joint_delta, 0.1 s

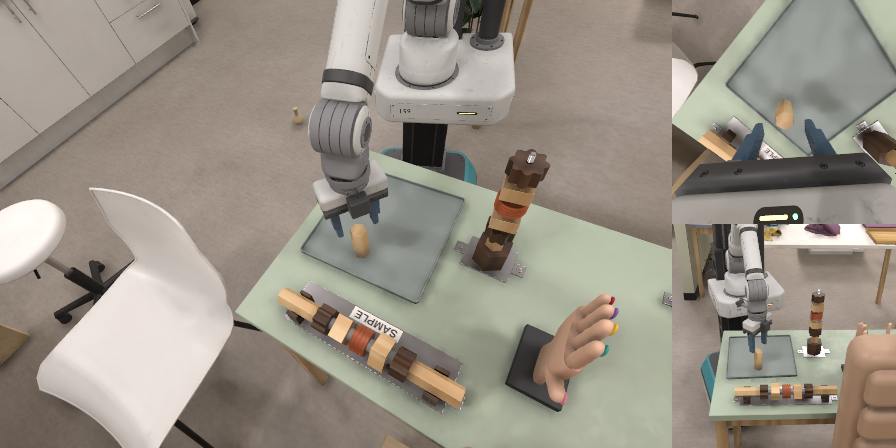R joints 8 31 100 0 49 -42, 598 -77 117, 0 0 -100, -55 84 0, 58. Torso joints 412. Camera 951 47 656, -52 -24 -82, -23 96 -14

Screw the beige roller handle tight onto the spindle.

R499510505500485506490
